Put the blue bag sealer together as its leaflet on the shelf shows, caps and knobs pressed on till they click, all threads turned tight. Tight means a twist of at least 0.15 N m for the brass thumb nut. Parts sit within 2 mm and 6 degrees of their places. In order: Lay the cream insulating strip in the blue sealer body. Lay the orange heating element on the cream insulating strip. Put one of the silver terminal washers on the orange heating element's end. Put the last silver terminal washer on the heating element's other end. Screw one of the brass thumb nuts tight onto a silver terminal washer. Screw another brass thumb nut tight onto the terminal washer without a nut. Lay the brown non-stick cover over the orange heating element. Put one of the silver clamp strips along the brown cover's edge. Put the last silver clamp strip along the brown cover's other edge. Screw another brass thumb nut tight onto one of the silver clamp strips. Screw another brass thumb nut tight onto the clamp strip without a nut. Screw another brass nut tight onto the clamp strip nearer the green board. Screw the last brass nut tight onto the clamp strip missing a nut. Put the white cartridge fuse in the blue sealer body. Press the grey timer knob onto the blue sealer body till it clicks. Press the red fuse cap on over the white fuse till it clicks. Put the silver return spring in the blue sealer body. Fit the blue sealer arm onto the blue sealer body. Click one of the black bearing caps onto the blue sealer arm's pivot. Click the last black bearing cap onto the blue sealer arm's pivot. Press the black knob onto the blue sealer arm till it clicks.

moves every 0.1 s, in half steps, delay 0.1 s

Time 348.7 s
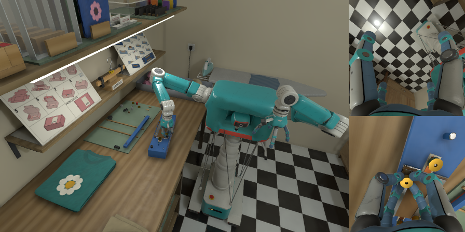C536 R497716501500600500418499557017t500485623i515500623m500515623r485500623e477648569 L618653430500600500405500532126t500573623i573500623m500427623r427500623e683632429

R500496500500610500500t500514492i480500488m500481489r518500489
R500496500500610500500t500515491i477500486m500479487r521500488
R500496500500610500500t500517490i475500484m500477485r523500486
R500496500500610500500t500516491
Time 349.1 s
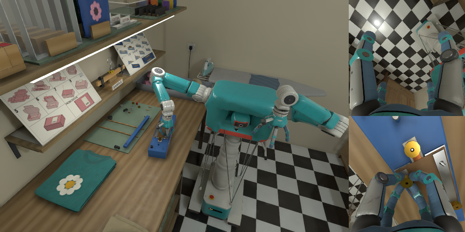C536 R497716501500600501498499600016t500485623i515500623m500515623r485500622e477647569 L618653430500600500405500532126t500573623i573500623m500427623r427500623e683632429

R500496500500610500500
R500496500500610500500e503490495
R500496500502610501500
R500496500502610501500
